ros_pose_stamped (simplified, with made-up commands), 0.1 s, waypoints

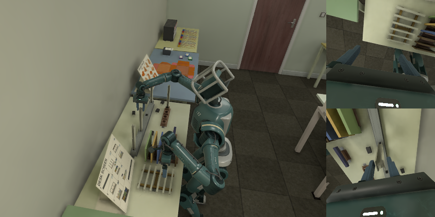R 555 -181 269, 0 0 -100, 100 0 0, 35. L 269 420 354, 0 0 -100, 0 -100 0, 110. Base. Camera 204 1254 1342, 10 -81 -58, -99 -16 5
right_pose: {position: {x: 0.5552, y: -0.1810, z: 0.2695}, orientation: {x: -0.708, y: -0.706, z: 0.000, w: 0.000}}
right_gripper: {position: 0.0348}
left_pose: {position: {x: 0.2691, y: 0.4198, z: 0.3539}, orientation: {x: 1.000, y: 0.001, z: -0.001, w: 0.000}}
left_gripper: {position: 0.1100}
base: {forward: 0.0000, left: 0.0000, turn_left: 0.000}

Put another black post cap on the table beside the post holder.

right_pose: {position: {x: 0.5550, y: -0.1807, z: 0.3031}, orientation: {x: -0.710, y: -0.704, z: -0.003, w: 0.002}}
left_pose: {position: {x: 0.2689, y: 0.4198, z: 0.3536}, orientation: {x: 1.000, y: 0.001, z: 0.000, w: 0.000}}
base: {forward: 0.0000, left: 0.0001, turn_left: 0.000}
